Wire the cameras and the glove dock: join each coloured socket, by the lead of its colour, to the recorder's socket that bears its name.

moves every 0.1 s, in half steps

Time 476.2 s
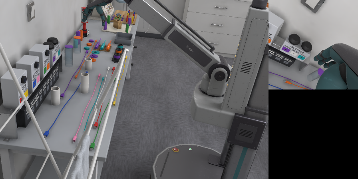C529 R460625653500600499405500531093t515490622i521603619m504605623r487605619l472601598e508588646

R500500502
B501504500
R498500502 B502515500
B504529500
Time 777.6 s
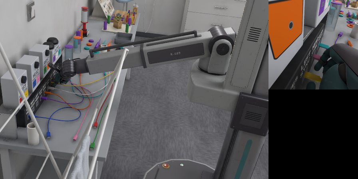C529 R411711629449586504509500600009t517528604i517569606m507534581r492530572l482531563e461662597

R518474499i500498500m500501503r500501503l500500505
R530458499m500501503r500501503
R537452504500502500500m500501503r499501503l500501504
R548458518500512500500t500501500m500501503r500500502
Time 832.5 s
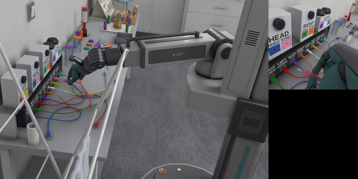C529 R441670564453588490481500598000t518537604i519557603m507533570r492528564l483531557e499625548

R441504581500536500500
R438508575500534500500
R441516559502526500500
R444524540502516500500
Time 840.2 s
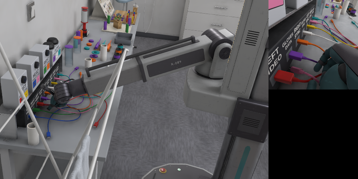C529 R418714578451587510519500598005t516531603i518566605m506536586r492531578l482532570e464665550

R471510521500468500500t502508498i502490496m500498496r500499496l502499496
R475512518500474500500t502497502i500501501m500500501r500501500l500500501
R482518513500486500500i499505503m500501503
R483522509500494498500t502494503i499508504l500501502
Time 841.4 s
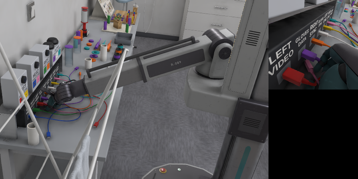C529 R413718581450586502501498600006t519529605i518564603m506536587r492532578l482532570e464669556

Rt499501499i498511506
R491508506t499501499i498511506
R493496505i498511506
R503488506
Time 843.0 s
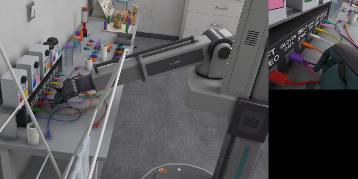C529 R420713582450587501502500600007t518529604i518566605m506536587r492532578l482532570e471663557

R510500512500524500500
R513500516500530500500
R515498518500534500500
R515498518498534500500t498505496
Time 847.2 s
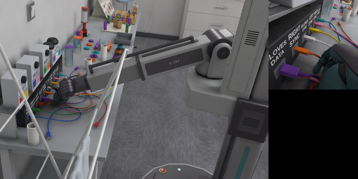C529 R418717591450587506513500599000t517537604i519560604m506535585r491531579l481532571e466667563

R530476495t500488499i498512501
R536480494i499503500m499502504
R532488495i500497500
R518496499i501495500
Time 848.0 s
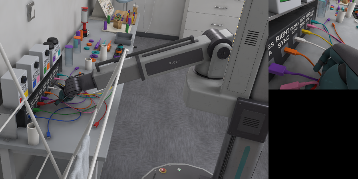C529 R425713590451587506513500599011t519526604i518566605m506537588r491531579l481532571e473663562

Rt499504499
Rt498504499m501500501
Rt498504499m501500500
Rt498504499
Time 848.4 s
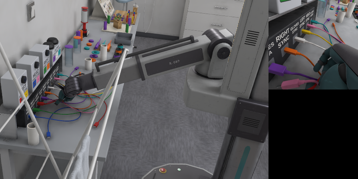C529 R425713590451587506513500599009t518528604i518566605m507537588r491531579l481532571e473663562

Rt498505499m500499499
hold
Rt498505498
hold
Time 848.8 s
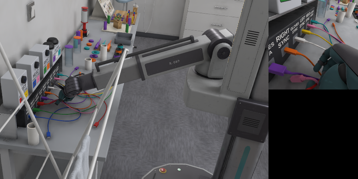C529 R425713590451587506513500599007t518529604i518566605m507537587r491531579l481532571e473663562

hold
hold
Rm499499500
R502498502t498501499i499502500
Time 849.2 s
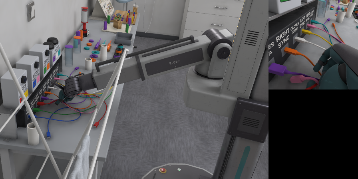C529 R425713590451587506513500599006t517530604i518566605m506536587r491531579l481532571e473663562

R504498501t498496500i499506500
Rt498492502i499509500
R506498501t497488503i498511500
R506498501t497484504i498511504
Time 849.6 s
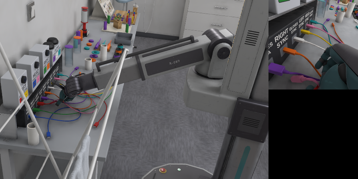C529 R426713590450587506513500599021t515520606i517576605m506535587r491531579l481532571e473663561

R506500499t497481508i498510509m500501500
R506500497t498479511i499510512
R508498497t500490508
R508498499t502501504
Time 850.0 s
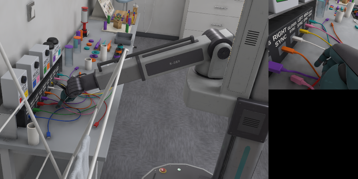C529 R427713589450587506513500599048t513500617i515588618m506536587r491531579l481532571e475663561

R506498499t502507501
R506500499
R506500499
R506500499t499501500
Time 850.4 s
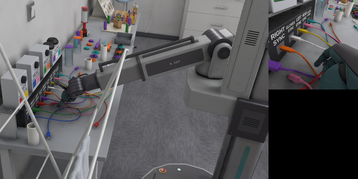C529 R429713588450587506513500599041t515506618i515588618m506536587r491531579l481532571e476662560

hold
hold
hold
R498482502t501502496i500498497
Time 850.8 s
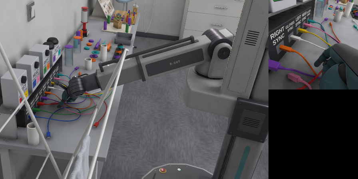C529 R429712588450587506513500599040t514507618i515588618m506536587r491531579l481532571e477662560

R496466503t501506491i500494492
R488460504496498501500t502510489i501492487
R476466504490496502500t502511491i502490490
R458482503484494503500t502510494i502490494
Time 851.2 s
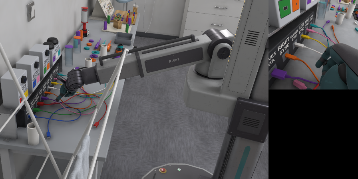C529 R426705588450586503512504599026t516517607i516579607m506536587r491531579l481532571e475655562

R448502503480494501500t501510497i501490499
R450508502480494501500t501509498i500495499
R462506502484494503500t500503499i500495500
R480504503490496502500t500501500i500495500
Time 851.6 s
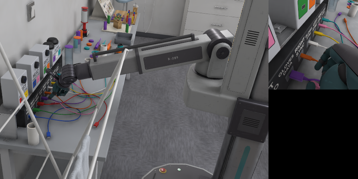C529 R416706588449585489507517598012t517527604i517571605m506536586r491531579l481532571e467654567

hold
R500500502t500502500i500497500
Rt500500499i500497499l501500500
Rt500499500i500499500
Rt501500500i500499499
Rt501506498i501493497m501499498r501500497l501500498
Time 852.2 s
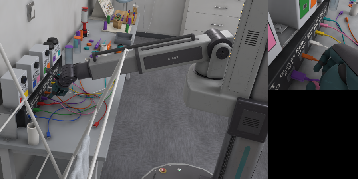C529 R416706587449585487506519598010t517527604i518566605m506536586r491531579l482532570e467654568

Rt500502500i500501500m501500500r500500499l500501500
Rm500500501
hold
R498500502i500501500l501500501
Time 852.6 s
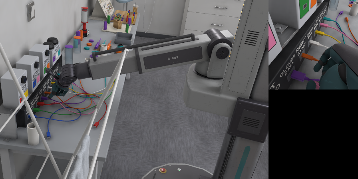C529 R416706587449585487506519598007t517529604i518566605m506536587r491531578l481533570e467654568

R496506501l501500501
R494514499
R492518499
R489518498
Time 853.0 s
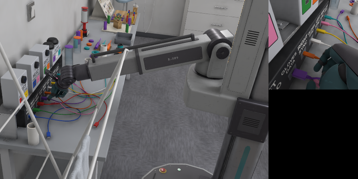C529 R415709587449585487507519598007t517529604i518566605m506536587r491531578l482532570e466656567

R489518498
R492516499
R496508501
R498502500
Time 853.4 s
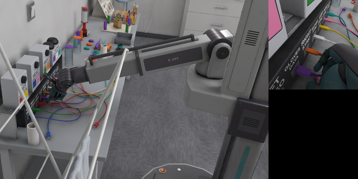C529 R413712587449585487507519598007t517529604i518566605m506536587r491531578l482532570e464658567

hold
R500500502
Rt500502500i500499500
R499502506t500505500i500496500
R498504511i500496500
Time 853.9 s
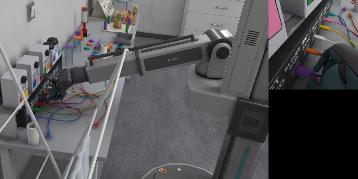C529 R413712587449585487507519598004t517532604i518564605m506536587r491531578l482532570e464659567

Ri500495500
R501502504i501495499
Rt500502500i501495499
Rt500502500i501495499
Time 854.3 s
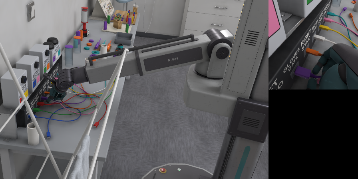C529 R413712587449585487506519598000t517534604i519558604m506536587r491531578l482532570e464659568

Rt500503500i500495499
Rt500498500i500495499
R498498500t501503498i501496498m500500499
R496494499t501508496i501493495m500499497r501499496l501499497
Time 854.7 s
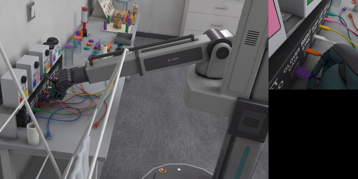C529 R413712587449585487507519598000t517536604i520554603m506536586r491531578l482532570e464659568

R493494497t501509496m500498496l502499496
R491496497t501510496i502492495m500498496r500499496
R488498500500500502500t501510495i502491494m500498496r500499496l502500496
R484498501t502511493i503490493m500498496r500499496l501499496
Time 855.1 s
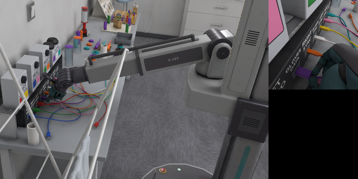C529 R412712587449585488507518598000t517538604i520554602m506534582r492530574l483531566e463659567

Rt502513492i503488492m501499496r500499496l501499496
Rm501499496r500499496l501499496
Ri503488491m500499496r500499496l501500496
Rm500499496r500499496
hold
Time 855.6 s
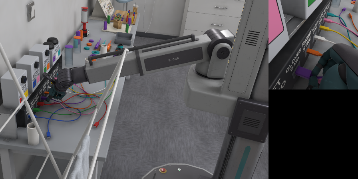C529 R412712587448585488507518598000t517539604i520554602m507532577r492529569l484530560e463659567

R490498502t502508495i502493495m500500501r500500501l500500502
R496498501t501499500i500504501m500501503r499502505l500500505
R498498500t500491501i498512503m499503509r500501506l499502510
R500498502t500489501i498513503r500500505
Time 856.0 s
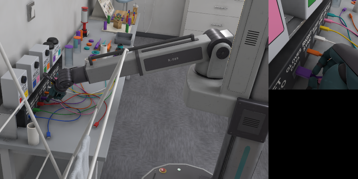C529 R412711587448585488507518598000t517534604i519560604m507534581r492530574l483531565e464658567

R503488504t500489502i498512503m500502506r500501503
R504476501t500496500i499505501m500501503r500501502l500500504
R506472487504500499500t501500499i500501500m500501503l500501502
R507478470510500498500i500499500m500501502r499501502l500501502
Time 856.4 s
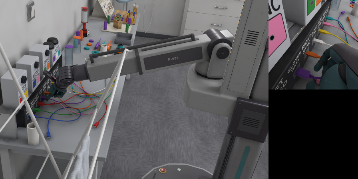C529 R413707585448585489507516598008t518528604i518568605m506535586r492531577l482532569e464655566

R505488457514500498500
R504496451516500499500m500501501
R503500455514500500500l500500501
R502500465510500498500r500500499
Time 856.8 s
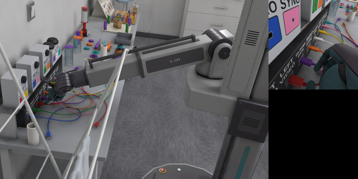C529 R414706576449586498507506600008t518529604i518567606m507536587r491531579l482533570e465656553

R501500480506500499500
hold
hold
hold
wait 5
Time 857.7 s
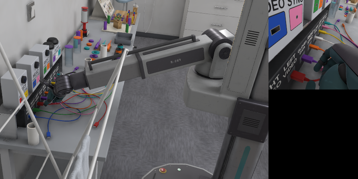C529 R414706573449586500507504600008t518529604i518567606m507536587r491531578l481532570e465657550

R498502502
R496508503
R494514501
R492518501
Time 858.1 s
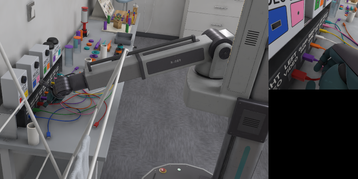C529 R414708573449586500507504600008t518529604i518567606m506536587r491531578l481532570e464658550

R490518500
R490518502
R492518501
hold
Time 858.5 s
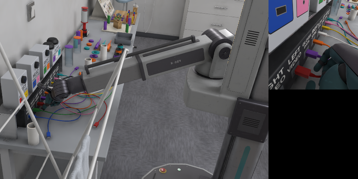C529 R412712573449586500507504600008t518529604i518567606m506536587r491531578l481532570e462662550

hold
hold
R497500505t500503500i501496499
R495502507500500498500t500505500i501495499
Ri501495499
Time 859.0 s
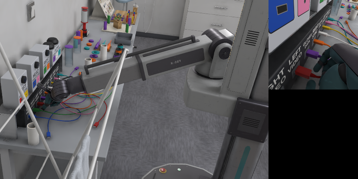C529 R411712574450587500507504600004t518531604i518564605m506536587r491531578l481532570e461662550

Ri500495499
Rt499499500i500495499
Rt500496500i501495499
Rt500496500i501495499
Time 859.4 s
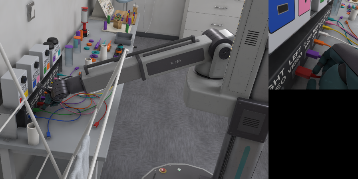C529 R411712574450587500507504600000t517532604i519558604m506536587r491531578l481532570e461662550

Ri501496499
R498498500i501495499
R496496499
R493496497t500502500i500498499
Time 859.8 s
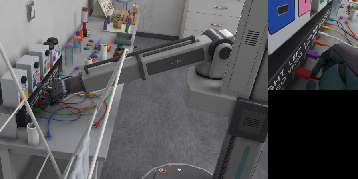C529 R411712574450587500507504600001t518529604i520555604m506536587r491531578l481532570e461662550

R491498497t500507498i501494496m500499497r500499497l501500498
R488500498t501511496i502490493m500498496r501499496l502499496
R486500498t501508497i502491494m500498496
Rt501508496i502489493m500498496r500499496l501499496
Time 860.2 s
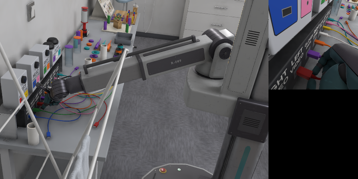C529 R411712573450587500507504600000t517533605i519557604m507535584r492530575l483532567e460662550

Rt501508494i503488492m500498496r500499496l501499496
Rt501509494i503487492m500498496r500499496
R488500500t501509493i503486491m500499496r500499496l501500497
Rt501510493m500499496r500499496l501500497
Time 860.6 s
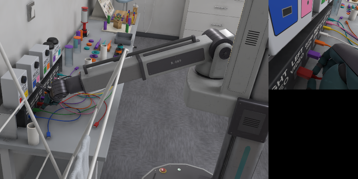C529 R410712573450587500507504600000t517534605i519557604m507533580r492529572l483531563e460662550

Ri503485490m500499496r500499496
Rt502511492i504484489m500500496r500499496l500500498
R490500500i504485490m500500498
R494500499t501506495i502492495m500501503r500501502l500500502
R498500498t501499498i500503499m500502507r500501503l500500505
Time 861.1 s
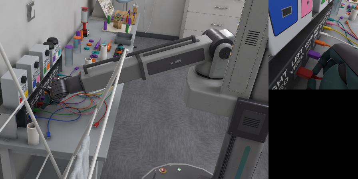C529 R410712574450587500507504600000t517535605i519557605m507532575r492528568l483531560e460662550

R500500498t500496500i499508501m500502506r499503507l499502510
R502494500t500494501i499508501m500501503r499502506
R508480501t500496500i499507501m500501503r499502505
R519470503500502498500i499503500m500501503r500501503l500501504
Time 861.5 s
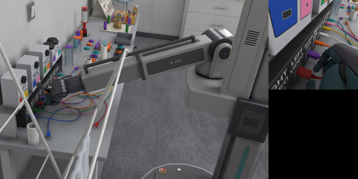C529 R411710573450587500507504600005t518530605i518566605m507534581r491531576l482532568e461660550

R531468503499508496500i499500500l500500502
R539474506499516494500i500499500m499501503
R544488511498524490500m499501503
R545500515498530488500
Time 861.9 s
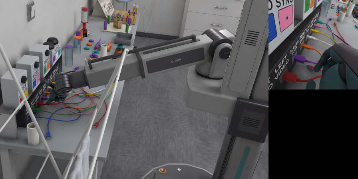C529 R419705574454589505518504598006t518530604i518566605m506535585r491532578l481532570e465655549

R547504514500532488500m500501502
R547502514500532488500
R545502515500530488500
R541504513500528488500
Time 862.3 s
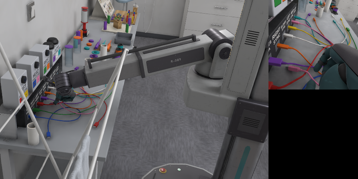C529 R430706577464592514540502592007t518530604i518566605m506536587r491532578l481532570e464654549

R532504511498522490500
R519502507499514492500
R509500505499508496500
hold
